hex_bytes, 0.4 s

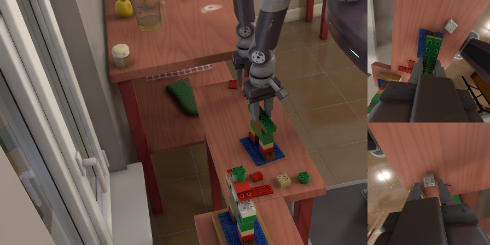R 120 949 1286, 0 100 0, -99 0 -10, 45. L 130 856 986, -1 100 0, 95 1 32, 30. Base. Camera 1759, -8 65 75, 99 12 0

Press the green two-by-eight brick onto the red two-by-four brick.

8017FC7FD8008008008507FE80586A800800800FFF800800800
